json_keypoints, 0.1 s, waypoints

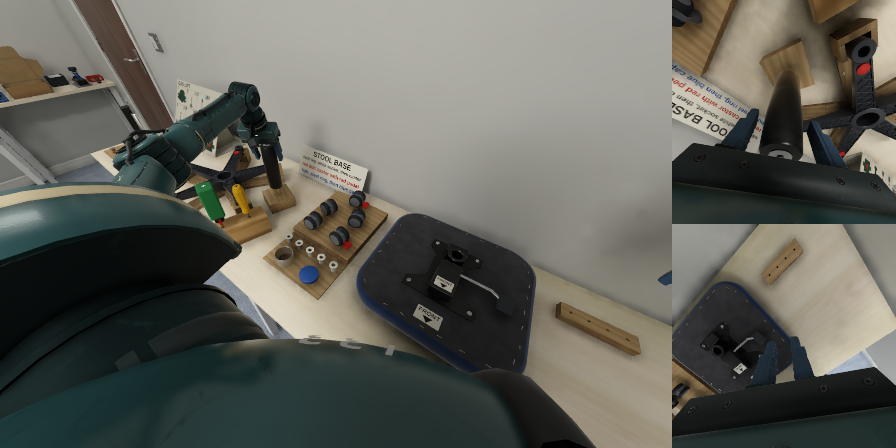R 503 -243 313, 10 -5 -99, -47 -88 -1, 20. L 514 646 207, 26 15 -95, -49 87 0, 68. Base. Head 37 46. Camera 94 48 589, 56 42 -72, 60 -80 0
{"right": {"points": [491.3, -237.8, 431.8, 512.7, -226.0, 312.6, 494.1, -260.9, 312.4]}, "left": {"points": [482.6, 627.8, 321.6, 492.0, 683.9, 207.1, 535.6, 607.3, 207.1]}, "base": [0.0, 0.0, 0.000], "head": [0.643, 0.798]}

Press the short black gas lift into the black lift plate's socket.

{"right": {"points": [491.6, -238.5, 431.9, 512.5, -226.0, 312.7, 494.3, -261.1, 312.4]}, "left": {"points": [489.2, 631.0, 298.6, 499.3, 687.6, 184.5, 542.5, 611.2, 184.1]}, "base": [0.2, 0.1, 0.000], "head": [0.638, 0.798]}
